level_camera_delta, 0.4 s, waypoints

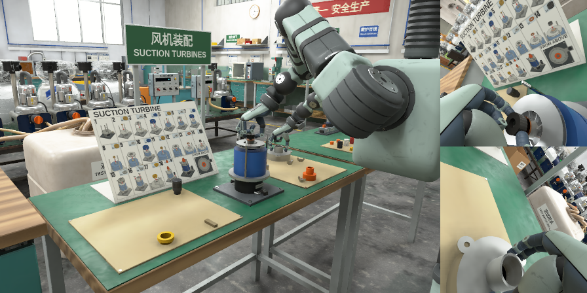R 264 373 1378, 0 100 1, -95 0 30, 49, tips 13 8 105, 20 70 105, 5 70 105, -8 33 55. L 100 240 1002, 0 100 -1, 100 0 -4, 13, tips 14 -21 91, 14 -57 92, 6 -36 62, -9 -33 55. Base. Camera 416, 0 26 97, 100 -1 0

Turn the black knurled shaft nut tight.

R500500500500500500501t500500500i500500500m500501500r500500500 L498501501500562500487t501491496i502511495m500500497r500500498 B500500500
